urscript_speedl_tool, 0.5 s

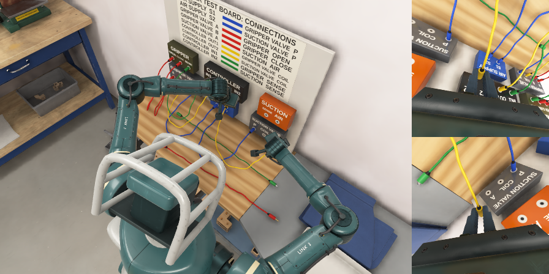R 283 952 646, 27 79 55, -45 -40 80, 12. L 81 885 825, 21 87 46, -90 -1 43, 13. Base. Camera 1105, -1 81 59, 100 1 0

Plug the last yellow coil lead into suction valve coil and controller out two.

speedl(in_tool([0.115, 0.119, 0.139, -0.41, 0.25, -0.33]), a=5) # right
rq_move(255) # right
speedl(in_tool([-0.040, 0.076, 0.039, 0.25, -0.01, 0.42]), a=5) # left
rq_move(255) # left
set_base([0.000, 0.000, 0.000])
